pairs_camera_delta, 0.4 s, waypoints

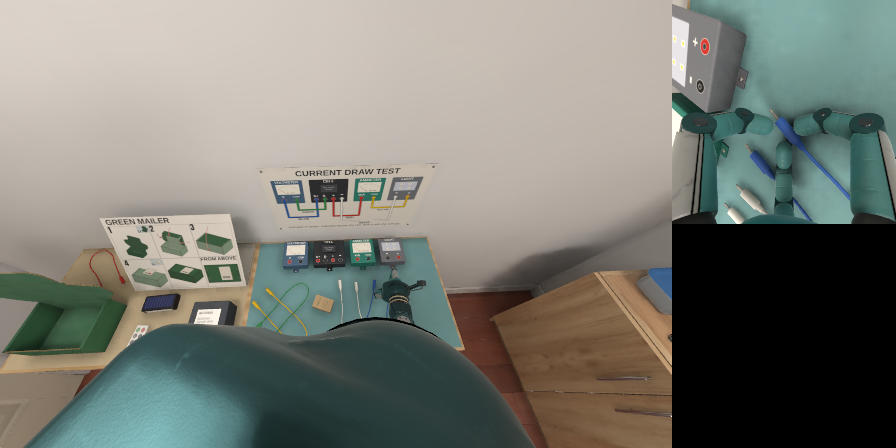R 210 239 865, 7 6 100, -12 99 -5, 25, tips 0 -21 136, 18 10 136, -18 10 136. Base. Head 31 54. Camera 848, 0 -58 -81

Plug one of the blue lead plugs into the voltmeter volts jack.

position x=+0 y=+6 z=+7 rotation rx=-0.3 ry=+0.0 rz=-0.1 grip=-11 thumb thumb_x=+0 thumb_y=+7 thumb_z=+0 index index_x=-5 index_y=-3 index_z=+0 middle middle_x=+4 middle_y=-2 middle_z=+0 | base forward=+0 left=+0 turn_left=+0.0 | head pan=-0.1 tilt=+0.0
